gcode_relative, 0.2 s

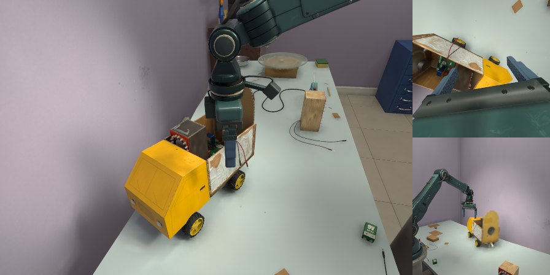R 415 -314 258, 0 0 -100, 48 88 0, 110. Camera 634 40 576, -35 -74 -58, -88 47 -8

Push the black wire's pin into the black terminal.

G91 G1 X-6.6 Y20.7 Z-30.1 A-0.2 B-0.1 C-18.7 S109.9
